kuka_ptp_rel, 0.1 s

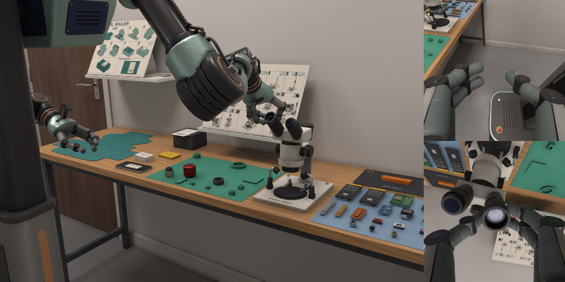R joints -17 40 120 16 -58 -73, 493 -382 277, 69 -10 -72, -6 98 -19, 29, tips 0 -23 145, 12 23 146, -12 24 146. L joints -35 17 115 77 -79 -7, 218 92 206, 0 -88 -47, -100 0 0, 30, tips 0 24 145, 12 -23 146, -12 -23 146. Torso joints 908. Base. Camera -594 -799 532, 84 48 -27, 49 -87 -3

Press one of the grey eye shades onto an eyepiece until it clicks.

R: PTP_REL {A1 0.60, A2 -0.79, A3 -1.01, A4 0.06, A5 0.31, A6 -1.01}
R: GRIP(14.3)
L: PTP_REL {A1 0.05, A2 -0.05, A3 -0.03, A4 -0.05, A5 -0.04, A6 0.03}
L: GRIP(30.3)
